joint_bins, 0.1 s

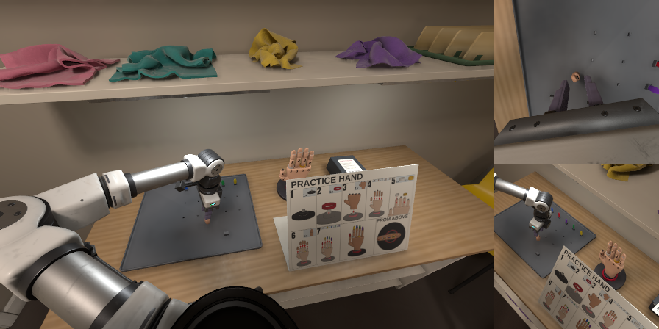R joints -64 102 101 122 89 86 -163, 636 75 70, -6 20 -98, 96 28 0, 30. Torso joints 632. Base. Camera 253 -13 630, 73 -12 -67, -16 -99 0

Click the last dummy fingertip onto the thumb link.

128 128 128 128 128 128 128 69 128 128 128 128
